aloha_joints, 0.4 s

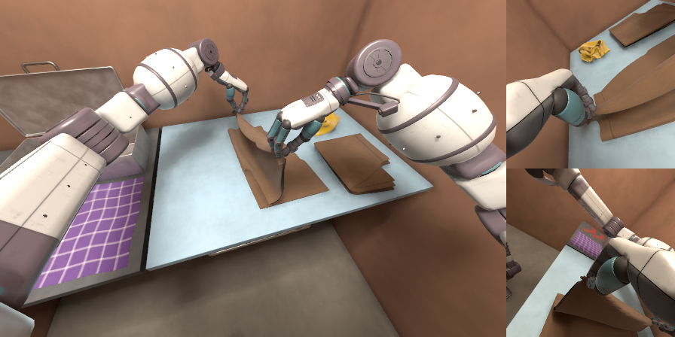R joints 83 46 -45 117 112 -78 -41, 549 -64 1090, -6 24 -97, -24 94 24, 0, tips 19 54 151, 25 71 154, 6 68 153. L joints 100 27 -62 62 86 -72 -34, 926 111 995, -2 5 -100, -47 88 5, 0, tips 17 -59 149, 29 -65 153, 5 -70 155. Torso joints 452. Base. Head 3 49. Camera 208 4 1406, 66 3 -75, 5 -100 0
[1.751, 0.466, -1.081, 1.078, 1.496, -1.257, -0.589, 0.00, 0.017, -0.059, 0.149, 0.029, -0.065, 0.153, 0.005, -0.070, 0.155, 1.441, 0.810, -0.778, 2.044, 1.954, -1.370, -0.713, 0.00, 0.019, 0.054, 0.151, 0.025, 0.071, 0.154, 0.006, 0.068, 0.153, 0.452, 0.000, 0.000, 0.000, 0.048, 0.851]

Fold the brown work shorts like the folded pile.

[1.732, 0.524, -1.050, 1.133, 1.520, -1.252, -0.603, 0.00, 0.026, -0.084, 0.135, 0.029, -0.045, 0.143, 0.007, -0.056, 0.148, 1.537, 0.716, -0.850, 2.086, 1.879, -1.360, -0.554, 0.00, 0.026, 0.085, 0.136, 0.029, 0.046, 0.143, 0.007, 0.057, 0.148, 0.452, 0.000, 0.000, 0.000, 0.048, 0.851]
